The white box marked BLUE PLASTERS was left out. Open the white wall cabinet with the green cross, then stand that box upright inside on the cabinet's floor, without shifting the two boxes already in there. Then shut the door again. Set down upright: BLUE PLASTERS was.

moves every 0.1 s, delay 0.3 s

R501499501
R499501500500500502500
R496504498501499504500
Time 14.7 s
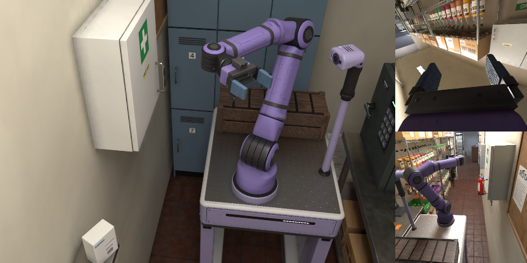C539 R543650485562507422578503563094e592655591

R491509495501497508500
R485514492502496513500
R481517489503496516500
R480518488502496518500
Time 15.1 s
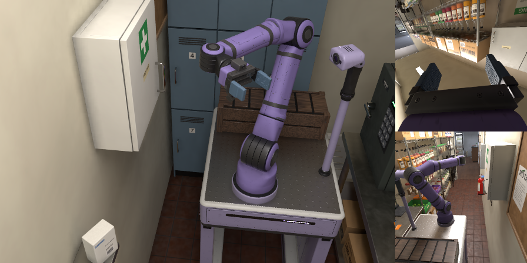C539 R542652485563510423577506564094e591654590

R480519489502495518500
R478519489503495518500
R477519489503495517500
R478518489502494517500
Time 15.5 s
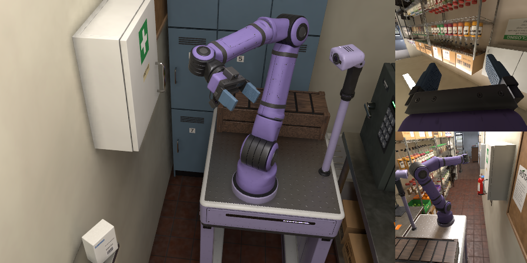C539 R533659480563529428569522569094e583649583

R477518489502494518500
R476519490502495518500
R475519490502495517500
R476519489502494517500
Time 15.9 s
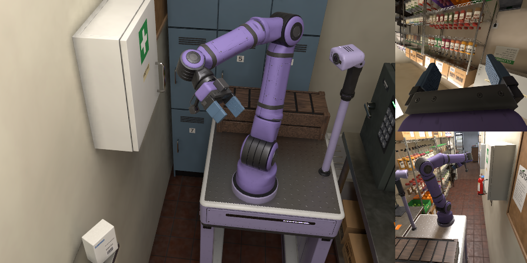C539 R523668474559548435554536576094e576644573

R475519489502494518500
R474519490501494517500
R473519489501494517500
R473519489501494517500
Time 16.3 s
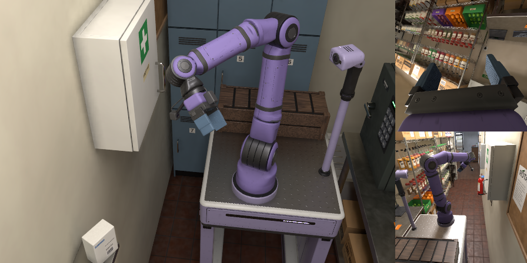C539 R512677469550564441536546581094e570640564

R472520489501493518500
R472519490501493517500
R472518490501493517500
R471519490501492517496
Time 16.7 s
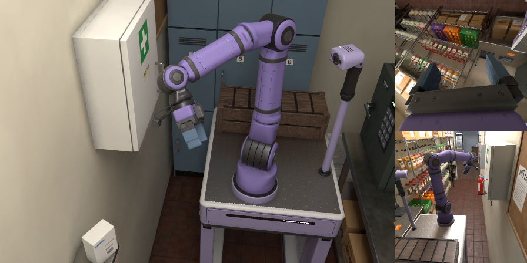C539 R499686464537576447515552584094e565638554

R471519490501492516500
R471519490501492516495
R470519490501491517500
R470519490501491516500
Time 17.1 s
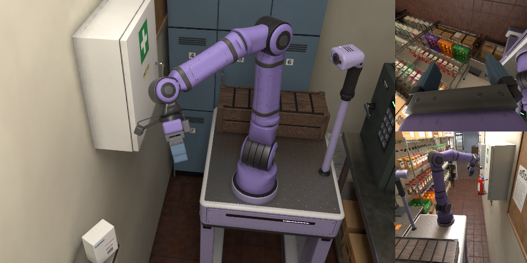C539 R486695459522585452491551585090e560637545

R470519490502490516500
R470519490502490516496
R469518490502490515500
R469518491502490515497
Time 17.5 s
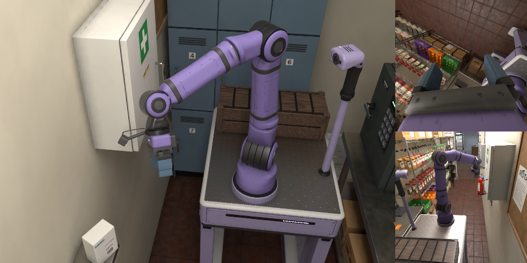C539 R473704454507589455467544583088e555636534

R470518491502489515500
R471518491502489514500
R471518490502489514500
R470517490502489515496
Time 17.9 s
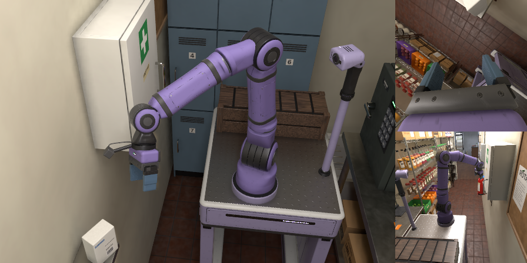C539 R458713449493591459445531577081e549638523

R471516491502490515500
R474515493502491514500
R479512495502492512500
R486508496502495509500
